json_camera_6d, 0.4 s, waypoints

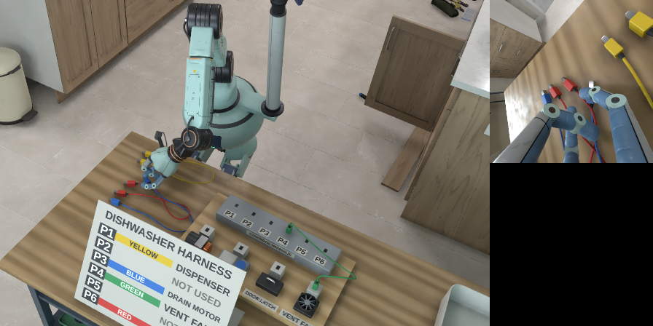R -324 45 1696, -73 47 49, 68 50 54, 33, tips 0 28 102, 19 11 147, -19 12 147. Base. Camera 1333, 9 -68 -72
{"arm": {"position": [-0.324, 0.045, 1.696], "rotation": [-0.004, -0.730, 0.683, 0.680, 0.499, 0.537], "gripper": 0.033, "thumb": [0.000, 0.028, 0.102], "index": [0.019, 0.011, 0.147], "middle": [-0.019, 0.012, 0.147]}, "base": [0.000, 0.000, 0.000]}

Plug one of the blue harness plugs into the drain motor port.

{"arm": {"position": [-0.327, 0.045, 1.696], "rotation": [-0.004, -0.730, 0.683, 0.692, 0.491, 0.529], "gripper": 0.033, "thumb": [0.000, 0.028, 0.101], "index": [0.020, 0.012, 0.147], "middle": [-0.020, 0.012, 0.147]}, "base": [0.000, 0.000, 0.000]}
